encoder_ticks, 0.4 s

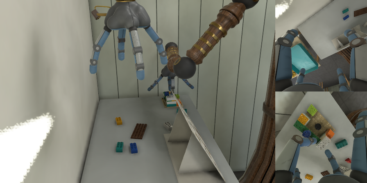R joints -11 47 107 114 136 94 -5, 306 -627 112, 0 -1 -100, 24 97 -1, 48, tips 0 -34 178, 142 0 161, 0 33 179, -145 0 159. L joints 32 98 -83 82 97 -98 141, 773 151 551, 0 0 -100, 0 -100 0, 195, tips 0 110 179, 110 0 179, 0 -110 179, -110 0 179. Torso joints 486. Camera 964 912 769, -25 -90 -37, -96 28 -5
1928,2588,3265,3348,3591,3119,1996,48,0,-34,178,142,0,161,0,33,179,-145,0,159,2413,3166,1106,2977,3153,930,3648,195,0,110,179,110,0,179,0,-110,179,-110,0,179,486

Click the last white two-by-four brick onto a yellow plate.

1795,2684,3360,3412,3552,3054,2191,47,0,-34,178,146,0,157,0,34,178,-146,0,157,2414,3166,1107,2978,3152,930,3648,195,0,110,179,110,0,179,0,-110,179,-110,0,179,486
